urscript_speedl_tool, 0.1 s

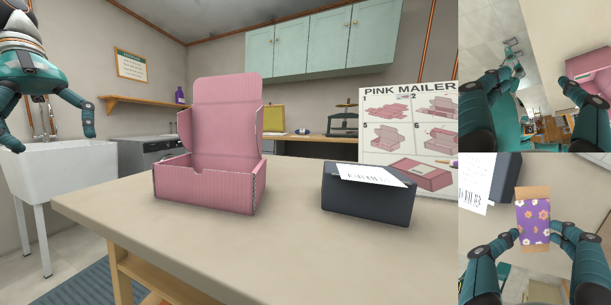R 336 44 179, 3 99 16, 100 -2 -8, 48, tips 0 -34 145, 12 32 147, -12 32 146. L -307 22 295, 38 91 -17, 68 -14 72, 77, tips 0 48 145, 12 -46 147, -12 -47 146. Base. Head 26 10. Camera 161, 0 17 98, 100 0 0

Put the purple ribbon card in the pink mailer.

speedl(in_tool([0.034, -0.225, -0.001, -0.08, 0.00, 0.49]), a=5) # right
rq_move(187) # right
set_thumb([0.000, 0.000, 0.000]) # right
set_index([0.000, 0.000, 0.000]) # right
set_middle([0.000, 0.000, 0.000]) # right
speedl(in_tool([0.000, 0.000, 0.000, 0.00, 0.00, 0.00]), a=5) # left
rq_move(99) # left
set_thumb([0.000, 0.000, 0.000]) # left
set_index([0.000, 0.000, 0.000]) # left
set_middle([0.000, 0.000, 0.000]) # left
set_base([0.000, 0.000, 0.00])
set_head([0.00, 0.00])
